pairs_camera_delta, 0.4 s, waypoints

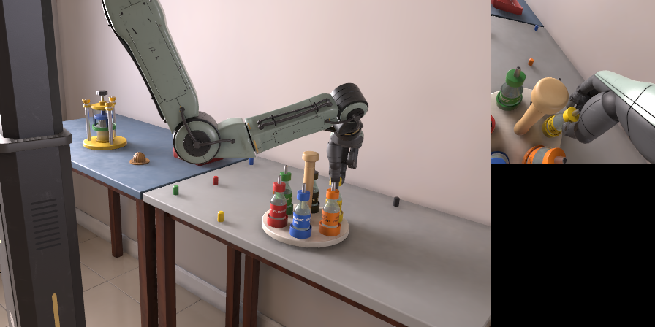R 237 43 1229, -2 94 33, 26 -31 91, 26, tips 20 32 148, 31 78 150, 7 76 149, -13 52 66. Base. Camera 561, 4 -95 -32

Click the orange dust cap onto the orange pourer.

position x=+1 y=-4 z=-1 rotation rx=+0.0 ry=-0.2 rz=+0.5 grip=+11 thumb thumb_x=+0 thumb_y=-3 thumb_z=+0 index index_x=-1 index_y=+6 index_z=+0 middle middle_x=+1 middle_y=+8 middle_z=+0 ring ring_x=+0 ring_y=-3 ring_z=+11 | base forward=+0 left=+0 turn_left=+0.0
